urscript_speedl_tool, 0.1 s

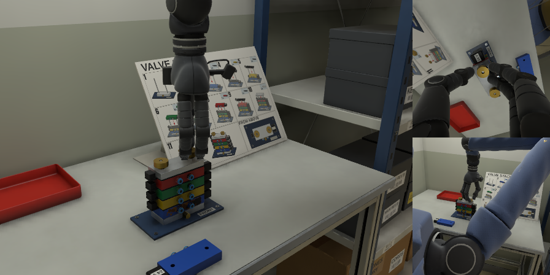R -31 283 701, -1 100 0, 16 0 -99, 29, tips 0 -26 176, 15 25 178, -15 25 178. Base. Camera 427, 0 36 93, 100 0 0

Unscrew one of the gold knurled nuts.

speedl(in_tool([0.004, 0.000, -0.003, 0.01, 0.00, 1.81]), a=5)
rq_move(208)
set_thumb([0.000, 0.000, 0.000])
set_index([0.000, 0.000, 0.000])
set_middle([0.000, 0.000, 0.000])
set_base([0.000, 0.000, 0.00])
